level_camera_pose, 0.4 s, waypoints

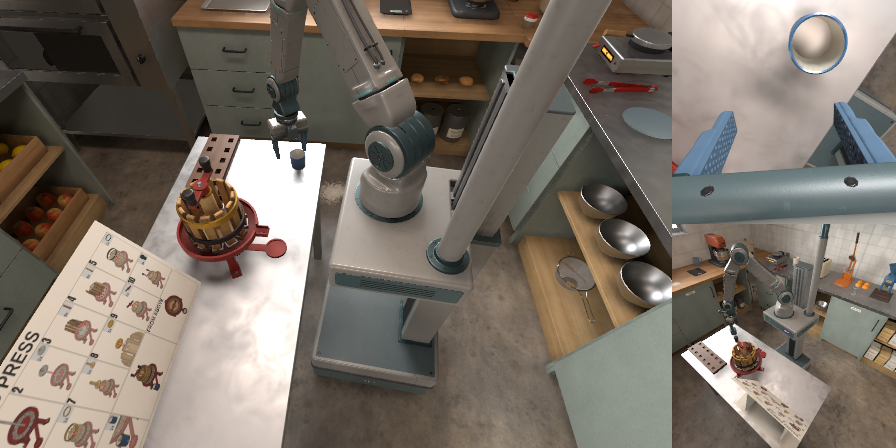R -137 725 849, 0 100 -1, 90 0 44, 80. Base. Camera 840, 1 80 61, 100 -1 0
R466681462500600499590500544080 B500500500

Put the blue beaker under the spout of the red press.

R469691477500600499593500536080
